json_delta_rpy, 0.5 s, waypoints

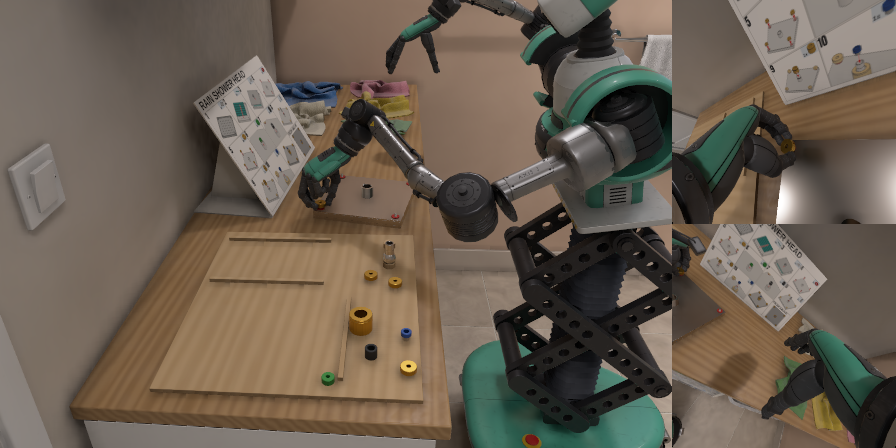R 400 -328 239, 0 0 -100, 100 0 0, 96, tips 15 -12 123, 21 106 124, 4 106 125, -13 107 122, -28 104 102. L 606 43 37, 0 0 -100, -95 -31 0, 17, tips 16 -31 124, 23 -63 125, 6 -62 124, -9 -40 59, -21 -40 53. Base. Camera 447 1185 625, 10 -87 -49, -100 -9 -3

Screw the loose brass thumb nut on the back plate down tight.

{"right": {"position": {"x": 0.0, "y": 0.6, "z": 0.2}, "rotation": {"roll": -0.1, "pitch": 0.0, "yaw": 0.0}}, "left": {"position": {"x": -0.4, "y": 1.6, "z": 0.1}, "rotation": {"roll": 0.0, "pitch": 0.1, "yaw": -62.7}, "grip": 0.02, "thumb": {"thumb_x": 1.1, "thumb_y": -10.7, "thumb_z": -2.9}, "index": {"index_x": -0.9, "index_y": 6.4, "index_z": -1.6}, "middle": {"middle_x": 0.2, "middle_y": 2.9, "middle_z": -0.7}, "ring": {"ring_x": -0.5, "ring_y": -1.3, "ring_z": -2.1}, "little": {"little_x": 0.0, "little_y": -1.0, "little_z": -1.3}}}
